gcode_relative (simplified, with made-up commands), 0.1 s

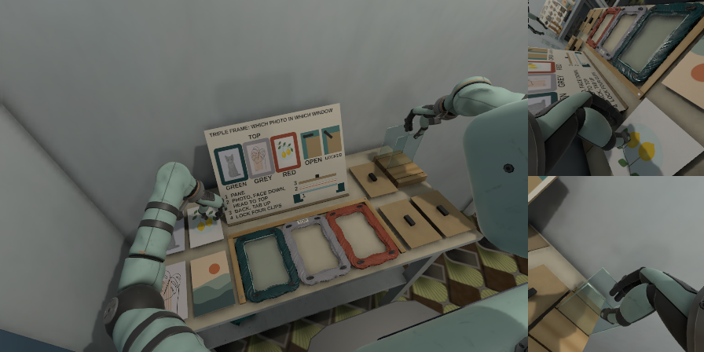R 582 -404 172, 6 -1 -100, 100 -2 6, 24, tips 13 21 105, 18 58 105, 3 58 106. L 552 274 58, 10 24 -96, -3 97 24, 21, tips 12 -22 104, 18 -56 106, 4 -57 105. Base. Camera 82 198 659, 69 -14 -71, -27 -96 -7

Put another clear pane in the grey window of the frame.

T1 G91 G1 X0.0 Y-0.4 Z-2.6 A0.0 B0.0 C0.0 S23.8
T2 G91 G1 X0.0 Y0.0 Z0.0 A0.0 B0.0 C0.0 S21.6
